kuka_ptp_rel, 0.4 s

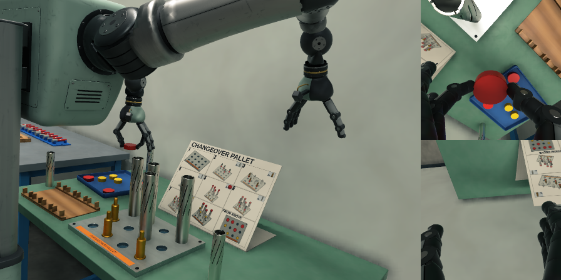R joints 144 64 -134 104 -74 10 37, 563 -425 425, 35 0 -94, 1 100 0, 126, tips 0 -75 145, 23 74 147, 0 74 147, -23 74 147. L joints 109 45 -117 124 -72 4 116, 436 215 246, 1 1 -100, -64 77 1, 39, tips 0 29 144, 23 -77 145, 0 -28 146, -23 -80 144. Torso joints 874. Base. Camera -347 -810 524, 76 63 -18, 65 -75 12

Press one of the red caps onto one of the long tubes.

R: PTP_REL {A1 -0.05, A2 0.03, A3 -0.02, A4 0.02, A5 0.05, A6 -0.05, A7 0.00}
L: PTP_REL {A1 4.23, A2 -13.32, A3 3.63, A4 0.39, A5 1.66, A6 6.30, A7 13.99}
L: GRIP(24.5)
L: SET_ring({ring_x 0.0, ring_y 2.9, ring_z 1.1})
